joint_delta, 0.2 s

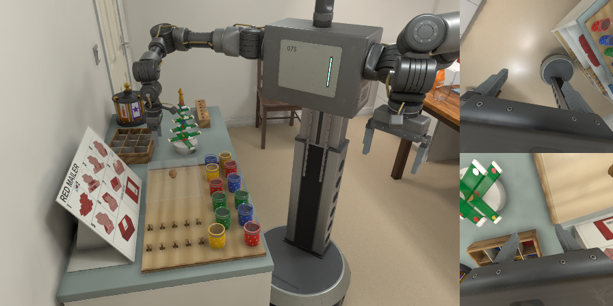R joints 93 77 -109 111 -74 -5 -6, 380 -519 131, 0 0 -100, 79 62 0, 73. L joints 140 50 -126 128 -76 26 150, 408 351 359, 0 0 -100, -19 -98 0, 110. Torso joints 842. Base. Camera 1195 443 801, -69 -50 -52, -58 81 -1

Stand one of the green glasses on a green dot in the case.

R505434483566509484627500 L499501499500501499499500 B500500500
